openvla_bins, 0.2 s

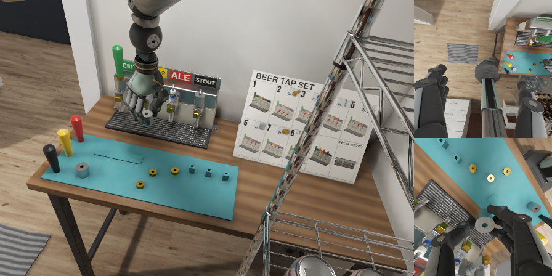R -173 -69 806, -12 75 65, -73 38 -57, 30, tips 0 -22 145, 23 16 146, 0 26 147, -23 17 145. L -584 -461 607, -12 74 66, 98 21 -5, 126, tips 0 76 145, 23 -74 147, 0 -74 147, -23 -74 147. Base. Camera 671, 12 -74 -66

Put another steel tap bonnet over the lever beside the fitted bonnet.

137 110 130 131 106 109 30 128 128 128 128 128 128 128 128 128 128 128 128 128 128 128 128 128 128 255 128 128 128 128 128 128 128 128 128 128 128 128 128 128 128
